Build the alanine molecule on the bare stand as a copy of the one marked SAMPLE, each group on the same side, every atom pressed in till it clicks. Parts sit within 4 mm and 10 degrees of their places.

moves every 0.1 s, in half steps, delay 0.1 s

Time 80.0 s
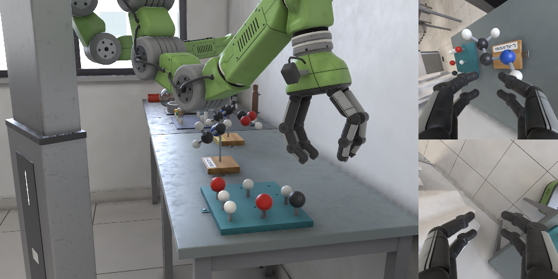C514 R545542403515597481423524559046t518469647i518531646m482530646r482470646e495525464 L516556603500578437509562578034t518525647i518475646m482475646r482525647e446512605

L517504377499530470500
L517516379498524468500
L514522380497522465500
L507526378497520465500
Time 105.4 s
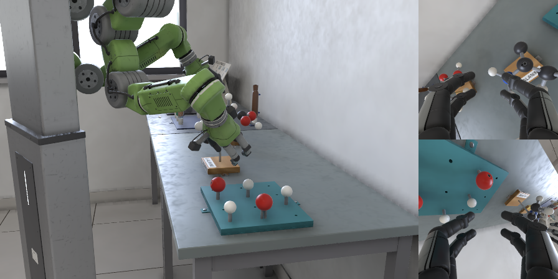C514 R510573504531574560434472569046t518469647i518531647m482531646r482468646e444535527 L503553611556582515459543419047t518531646i518469646m482469646r482531646e401533582

R448576491497490503500
R465574510508488509500
R483556513510490508500
R494534511507492504500
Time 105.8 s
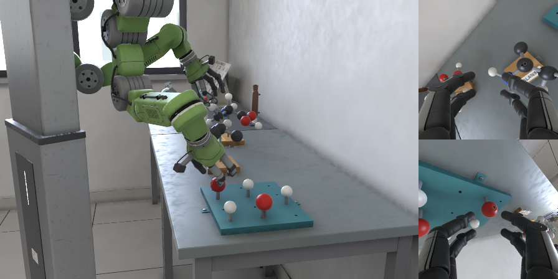C514 R503586504525574562430470565046t518469647i518531647m482531646r482468646e445538530 L503553611556582515459543419047t518531646i518469646m482469646r482531646e401533582

R500520506505494504500
R501512504
R501506503502498501500
hold
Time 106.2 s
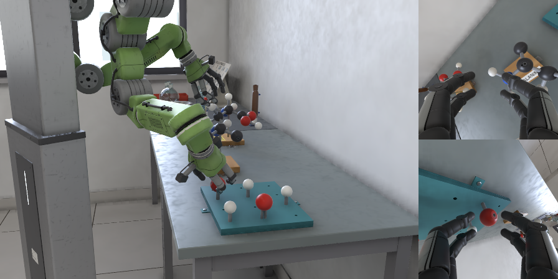C514 R503591506521572566428466561046t518469647i518531647m482531646r482468646e446540527 L503553611556582515459543419047t518531646i518469646m482469646r482531646e401533582

hold
R498500499
hold
R499500502t500503500i500497500m500498500r500502500
R502506507t500505500i500495500m500496500r500505500
R502514513t500506500
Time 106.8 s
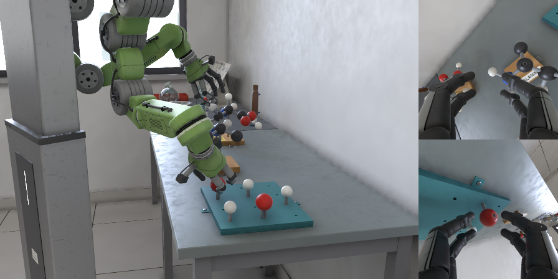C514 R503591506521572566428466560043t518470647i518530647m482530646r482469646e445540527 L503553611556582515459543419047t518531646i518469646m482469646r482531646e401533582

R503520518t500506500i500495500m500496500r500504500
R504520518t500506500i500495500m500496500r500504500
R504516514t500506500i500495500m500496500r500504500
R503512509t500505500i500495500m500496500r500504500
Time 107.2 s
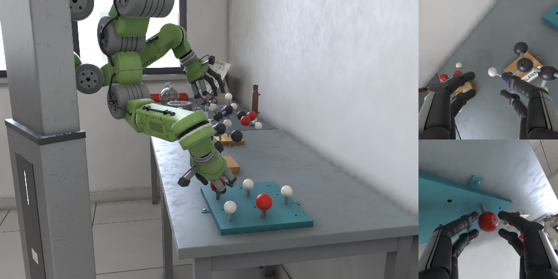C514 R504595509521572566428465560031t518477647i518525646m482526646r482474646e443543528 L503553611556582515459543419047t518531646i518469646m482469646r482531646e401533582

Rt500505500i500495500m500496500r500504500
R499500502t500505500i500495500m500496500r500504500
Rt500503500i500495500m500501500r500504500
Rt500500499i500499500r500504500
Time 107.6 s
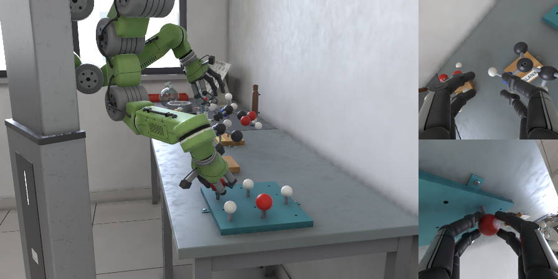C514 R504596511521572566428466560020t518483647i518519647m482522646r482479646e442544528 L503553611556582515459543419047t518531646i518469646m482469646r482531646e401533582

R498500499i500501500r500504500
Rt500515494i500480492m500481494r500517494
Rt500527487i500463480m500463483r500534482
Rt500526487i500463479m500463482r500534480
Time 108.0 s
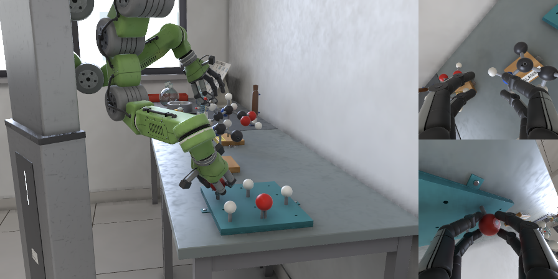C514 R504596511521572566428466560013t519487645i518516646m482521646r482482646e442544528 L503553611556582515459543419047t518531646i518469646m482469646r482531646e401533582

Rt499522488i500466481r500535480
Rt499521489
R501500498
R503500497
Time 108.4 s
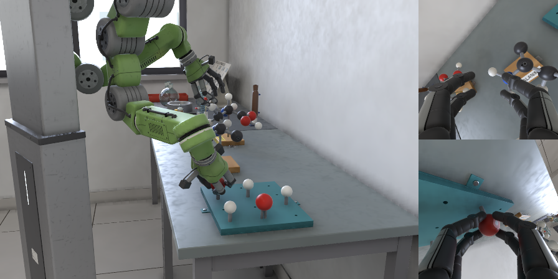C514 R504596511521572566428465560009t520490645i518515646m482520646r482483646e442544528 L503553611556582515459543419047t518531646i518469646m482469646r482531646e401533582

Rt498522488i500464479m500464480r500536478
Rt498524485i500460474m500460476r500540474
Rt498527483i500457470m500456472r500544470
Rt498528482i500455468m500454470r500545468
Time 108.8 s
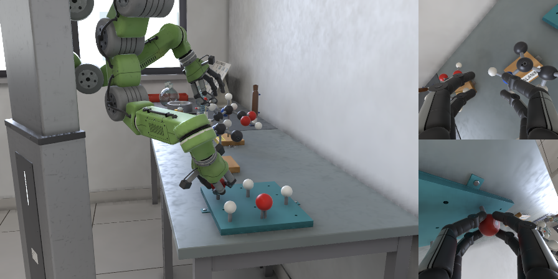C514 R504596511521572566428465560008t520491644i518515646m482519645r482484645e442544528 L503553611556582515459543419047t518531646i518469646m482469646r482531646e401533582

hold
Rm500455471
R501488498
R501470498
R503454497502502501500e503490499
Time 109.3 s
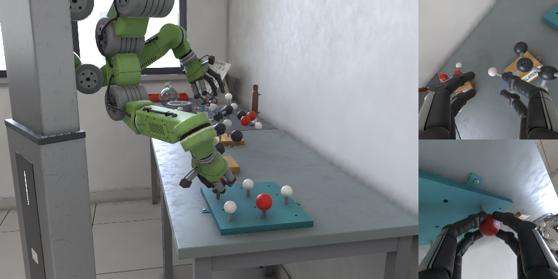C514 R504595511521572566428465560008t520491644i518515646m482519645r482484645e442544528 L503553611556582515459543419047t518531646i518469646m482469646r482531646e401533582

R506444496503504505500i501456468m501455470r501545468e504484493
R516440497509512518500t498525485i501459472m501458474r501542472
R535436495515522537500t498524486i501460473m501459475r501541473
R552440494521532551500t498520489i501465479m501464480r501536479
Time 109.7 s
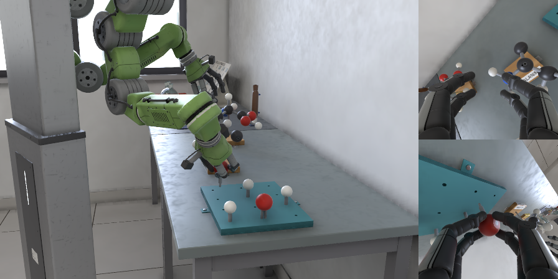C514 R508581510517571569440452564008t520491644i518515646m482519645r482483645e445537522 L503553611556582515459543419047t518531646i518469646m482469646r482531646e400532582

R565450496522536560500t498523487i501461475m501460477r501540475
R570466498520538566500t498526484i501457470m501456472r501544470
R569476502518536567500t498528483i501456468m501454470r501545468
R566484505513536568500i501456468m501454470r501545468e571486445
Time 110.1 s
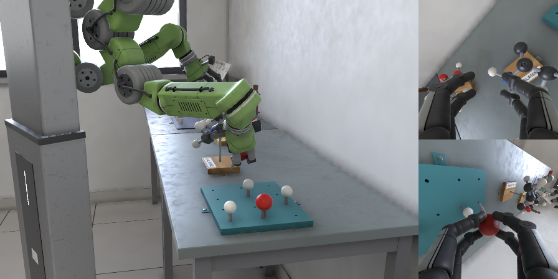C514 R522573510503565576487425565008t520491644i518515646m482519645r482483645e458527508 L503553611556582515459543420047t518531646i518469646m482469646r482531646e400532582

R564492511511536569500i501456468m501455470r501545468e573496452
R559500518506534571500i501456468m501455470r501545468
R554504522503532573500
R545512530500530571500
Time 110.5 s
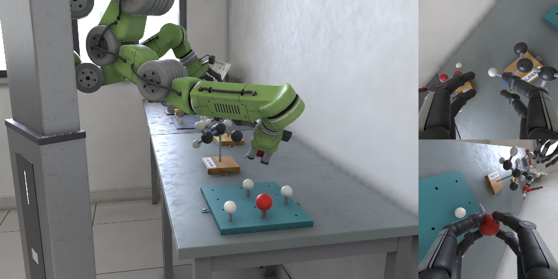C514 R535573514489558580542429557008t520491644i518515646m482519645r482483645e474524499 L503553611556582515459543420047t518531646i518469646m482469646r482531646e400532582

R536518537495530572500
R525520544491528573500i501456468m501455470r501545468
R514522547489526572500i501456468m501455470r501545468e544502500
R505522550486526573500i501456468m501455470r501545468e536510506
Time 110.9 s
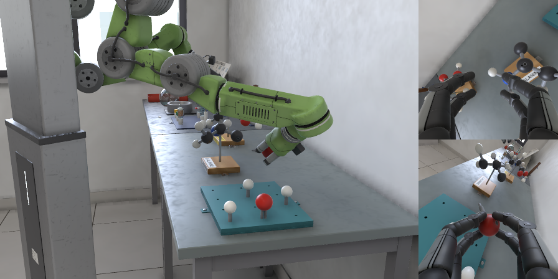C514 R541577523474553581581466548008t520491644i518515646m482519645r482483645e487522497 L503553611556582515459543420047t518531646i518469646m482469646r482531646e401533582

R496522551482526572500i501456468m501455470r501545468
R489520551479524571500t497527483i501456468m502455470r501545468
R486520550477520570500i502456468m502455470r502545468
R482516553474520572500i502456468m502455470r502545468
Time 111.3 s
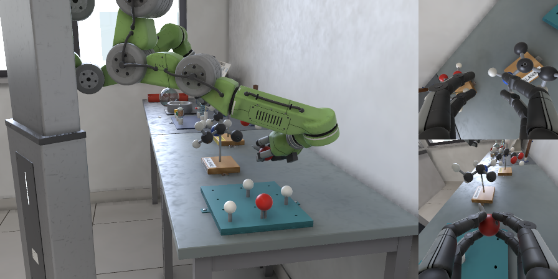C514 R539581534460547579592521534008t519491644i518515646m482519645r482484645e494521499 L503553611556582515459543419047t518531646i518469646m482469646r482531646e401533582

R480514554470518570500i502456468m502455470r502544469
R475514557467518569500i502456468m502455470r502544469
R471512562465516566500i502456468m502455470r502544469
R469510568463516566500i502456468m502455470r502544469
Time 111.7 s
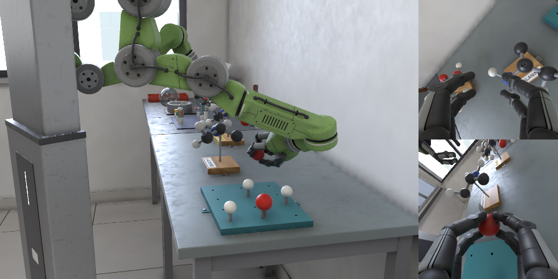C514 R534585546447541574571569512008t519491644i518515646m482519645r482483645e498524504 L503553611555582515459543420047t518531646i518469646m482469646r482531646e401533582

R469506574462514563500i502456468m502455470r502544469
R470504570466510552500i502456468m502455470r502544469
R475498561476508534500i502456468m502455470r502544469
R483496545488504517500i502456468m502455469r502544469
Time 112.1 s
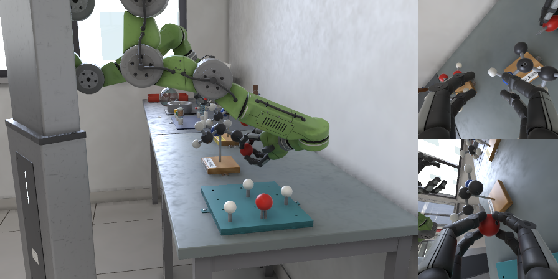C514 R528586561438536569540591488008t519491644i518514646m482519645r482483645e500525510 L503553611555582515459543419047t518531646i518469646m482469646r482531646e401533582

R490496530496502505500i502456468m502455469r502544469
R494496517t498525486i502458472m502457473r502541473
R495496509t498519490i502465479m502464480r502534480
Rt498518491i502467481m502466482r502534480
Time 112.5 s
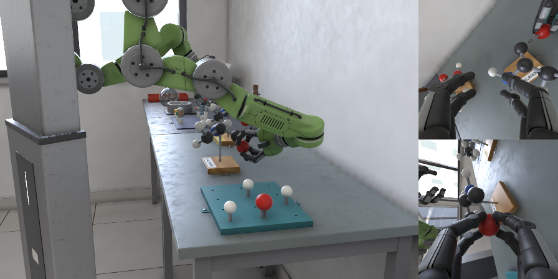C514 R527585566437536569537592486008t519490644i518514646m482519645r482483645e499526512 L503553611556582515459543419047t518531646i518469646m482469646r482531646e401533582

R499498502i503467481m502465481r502535480
Ri503467481m503465481r503535480
Ri503467481m503465481r503535480
Ri503467481m503465481r503535480
R496498501499500497500i503467481m503465481r503535480
R495496503494500494500i503467481m503465481r503535480
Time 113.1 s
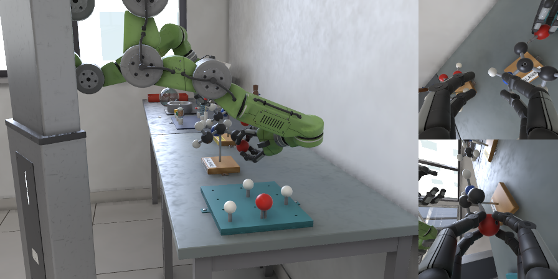C514 R527585566438536569538591486009t519490645i518514646m482519645r482483645e498526512 L503553611556582515459543419047t518531646i518469646m482469646r482531646e401533582

R496494507492500491500i503467481m503465481r503535480
R495496509i503467481m503465481r503535480
R494496511t497518490i503467481m503465481r503535480
R496496511i503467481m503465481r503535480
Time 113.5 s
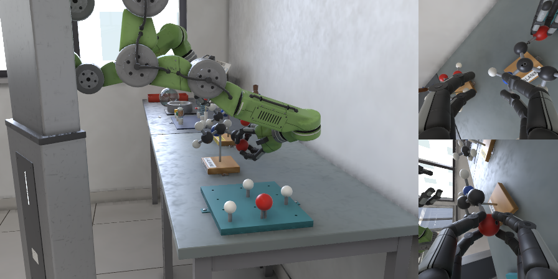C514 R526585568439541568542589483009t519490645i518514646m482519645r482483645e496525512 L503553611556582515459543419047t518531646i518469646m482469646r482531646e401533582

R496496511i503467481m503465481r503535480
R497498509i503467481m503465481r503535480
R495498509i503468481m503465481r503535480
R495496509i503468481m503465481r503535480
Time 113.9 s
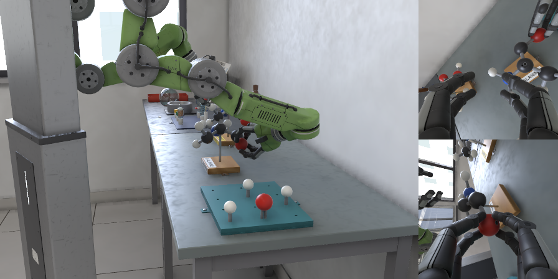C514 R526584570439541568542589483009t519490645i518514646m482520645r482483645e495526513 L503553611556582515459543419047t518531646i518469646m482469646r482531646e401533582

R497496509i503468481m503465481r503535480
R496496511t498522488i503463477m503461477r503538476
R495496515t498525486i503460473m503457473r503542472
R494496517t498527483i503456468m503453468r503545467
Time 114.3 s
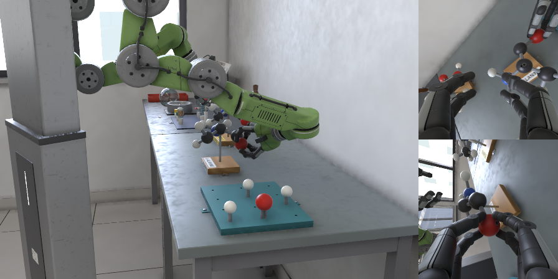C514 R526584570439541568542589483008t519490645i518515646m482520645r482484645e495526514 L503553610555582515459543420047t518531646i518469646m482469646r482531646e401533582

R494494519i503456468m503454469r503544469
R495494522i503456469m503454469r503544470
R497500503t499528481i500456468m500454471r500543470
hold
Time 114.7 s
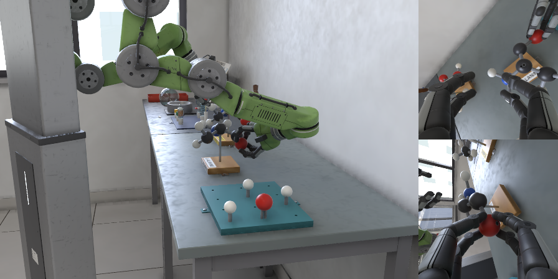C514 R526584570439541568542589483007t519491644i518514646m482520645r482484645e495525514 L503553610556582515459543420047t518531646i518469646m482469646r482531646e401533582

R497498503500500500500
R498498506
hold
hold
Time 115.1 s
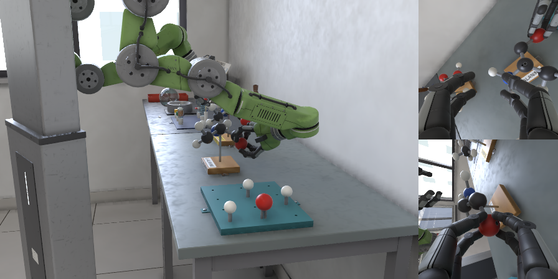C514 R526584570439542567542589483006t520492643i518514646m482520645r482483645e495525514 L503553611555582515459543419047t518531646i518469646m482469646r482531646e401533582

R497500501
R499500496
hold
hold
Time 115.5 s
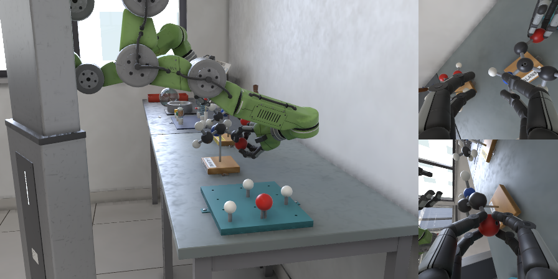C514 R526584570439542567542589483006t520492643i518514646m482520645r482483645e496525513 L503553612556582515459543419047t518531646i518469646m482469646r482531646e401533582

hold
R499500497t499521488i500465478m500464481r500535480
Rt499508497i500487495m500486496r500513496e492514499
Rt500499500i500501500m500500501r500500501e492514497
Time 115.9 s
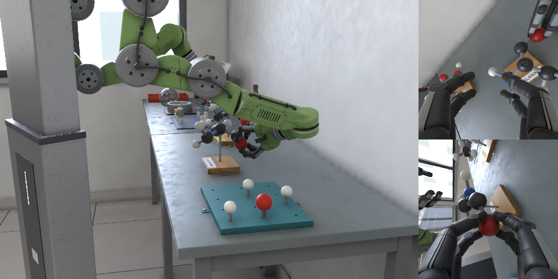C514 R526584570439542568542589483007t520491644i518514646m482520645r482483646e495526513 L503553611556582515459543419047t518531646i518469646m482469646r482531646e401533582

Ri500501500m500501500r500499500
R498500499t499499499i500501499m500502499r500499499
R499498497t499499499i500502499m500502499r500499499
R508492488t499493500i500507500m500506500r500496499
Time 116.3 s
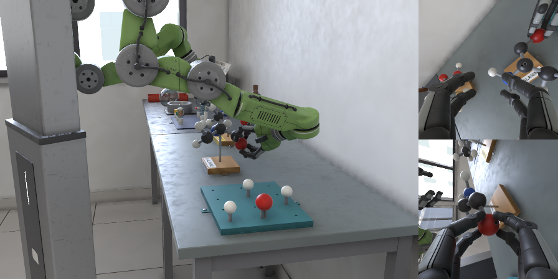C514 R526584570439541568542589483013t520488644i518517646m482522645r482479646e495527513 L503553611556582515459543419047t518531646i518469646m482469646r482531646e401533582

R518486477499500497500t499485502i500512501m500511501r500491500
R526482465493496489500t499485502i500510501m500508501
R530480453484492478500t499491502i500505501m500503501r500496501
R533486446469480467500t499498501m500498500
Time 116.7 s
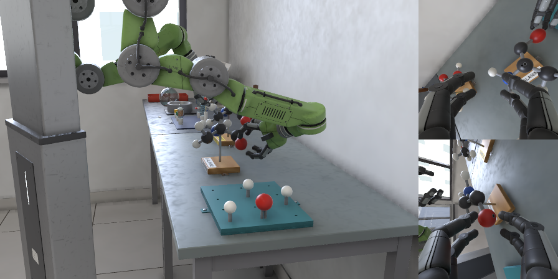C514 R532581563441550564549585479039t519473646i518527647m482531646r482472646e497523512 L503553611556582515459543420047t518531646i518469646m482469646r482531646e401533582

R531492439456470460500m500497500
R530494440448464460500
R528498442443460462500
R526502446439458467500m500499500
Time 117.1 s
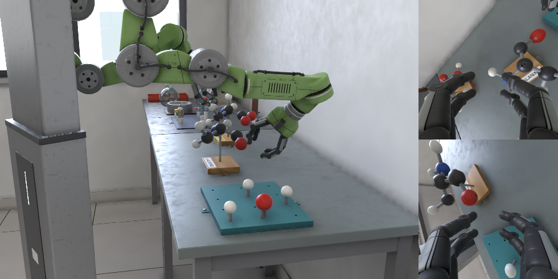C514 R538582549448582526576558470038t518473647i518527647m482528646r482472647e496519515 L503553611556582515459543419047t518531646i518469646m482469646r482531646e401533582

R526504447435458472500t500499500
R524508447432458475500
R522510446431460479500
R519514443428464481500e498516539
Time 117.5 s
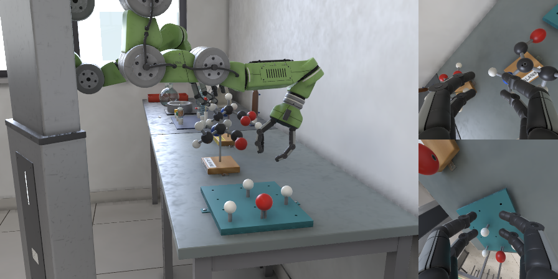C514 R544583537462590478591532473039t518472647i518527647m482528646r482472647e497519520 L503553611555582515459543419047t518531646i518469646m482469646r482531646e401533582

R520518439428466481500e493528534 Le500496500
R519526428428470481500
R519532422432476482500
R512532430450486486500e494548504
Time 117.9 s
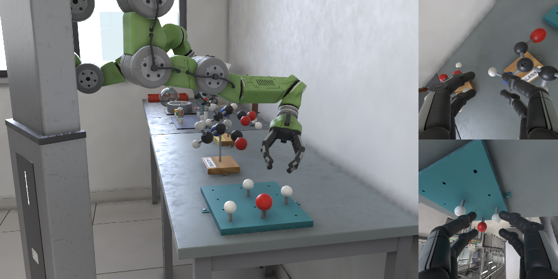C514 R550588520484565426599507484039t518472647i518527647m482528646r482472647e495529527 L503553611556582515459543419047t518531646i518469646m482469646r482531646e400533582

R507530447472496491500
R501524466487502494500
R497516478497504497500
R497508489
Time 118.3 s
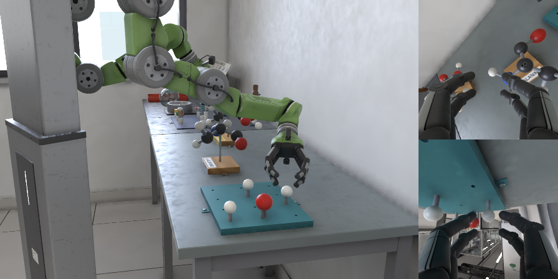C514 R551593511486556418599500484039t518472647i518527647m482528646r482472647e496533526 L503553611556582515459543419047t518531646i518469646m482469646r482531646e400533582

R497504495
R498502499500500500500
R498500499
hold
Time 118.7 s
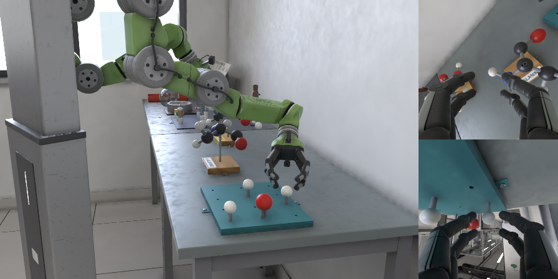C514 R551594510486556418599500483039t518472647i518527647m482528646r482472647e496533526 L503553611556582515459543419047t518531646i518469646m482469646r482531646e400533582

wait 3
R496498499
hold
R496498499
hold
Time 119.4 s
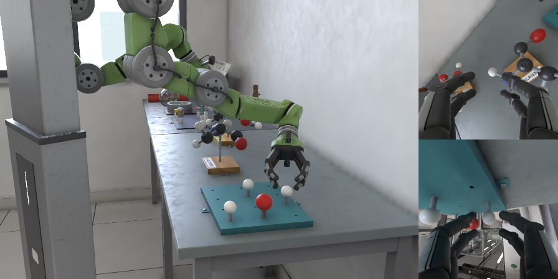C514 R550594510486556418599500483039t518472647i518527647m482528646r482472647e496533526 L503553611556582515459543419047t518531646i518469646m482469646r482531646e400533582

hold
R498506493t500503500i500497500m500498500r500503500
R497512484t500505500i500494500m500495500r500505500
R496514480t500505500
R494512479t500505500i500494500m500495500r500505500
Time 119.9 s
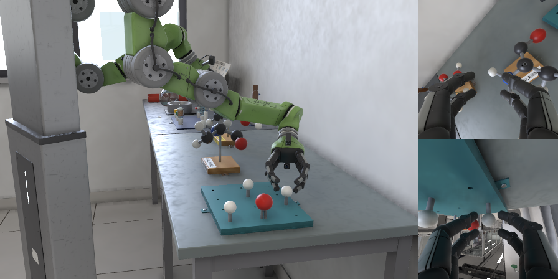C514 R550596508486556418599500483030t518477647i518523647m482524646r482476647e495535525 L503553611556582515459543419047t518531646i518469646m482469646r482531646e400533582

R496510482t500505500i500494500m500495500r500505500
R497506489t500505500i500494500m500495500r500505500
R497502495t500505500i500494500m500495500r500505500
Rt500505500i500494500m500495500r500505500
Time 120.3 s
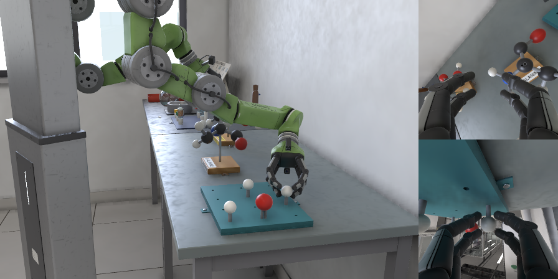C514 R550598505486556418599500483017t518483647i518516647m482518646r482482647e494536523 L503553611556582515459543419047t518531646i518469646m482469646r482531646e400533582

Rt500505500i500494500m500495500r500505500
Rt500505500i500494500m500495500r500505500
Rt500505500i500494500m500495500r500505500
Rt500505500i500494500m500495500r500505500
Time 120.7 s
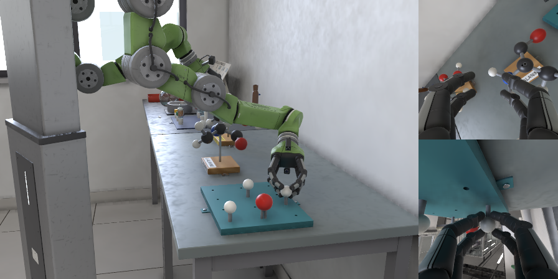C514 R550598505486556418599500483005t518489647i518510647m482513647r482487647e494536523 L503553611556582515459543419047t518531646i518469646m482469646r482531646e400533582

Rt500505500i500494499m500495500r500502500
Rt500506497i500490495m500491496r500510496
Rt500518489i500472482m500472484r500528484
Rt500529480i500460467m500459469r500542469
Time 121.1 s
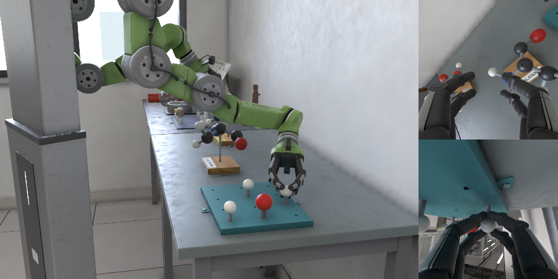C514 R550598505486556418599500483000t519493646i518505646m482507645r482492645e494536523 L503553611556582515459543419047t518531646i518469646m482469646r482531646e400533582

Rt499531478i500457463m500459467r500542467
Rt499529479i500458464m500463470r500539469
R496496499i500457463m500462469
R496482499
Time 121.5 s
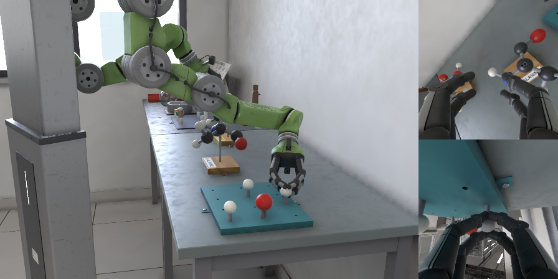C514 R550598505486556418599500483000t520496644i518505646m482504643r482495644e494536523 L503553611556582515459543419047t518531646i518469646m482469646r482531646e400533582

R497462501502500501500t499499503i500501501m500501503r500499503
R497450508506498502500
R499450516514492502500r500501502
R500464538530480506500t499505498i500490496m500493497r500508497
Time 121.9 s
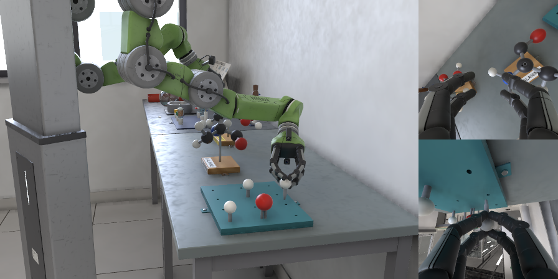C514 R550589507488560421599502486000t520494647i518508647m482506646r482492647e491533522 L503553611556582515459543419047t518531646i518469646m482469646r482531646e400533582

R501478555547468511500t499518489i500471483m500474485r500527484
R501490561556462514500t498529479i500457467m500460469r500540468
R502498558561460514500t498533476i500453460m500457463r500544462
R501502553561458512500t499531477m500458464
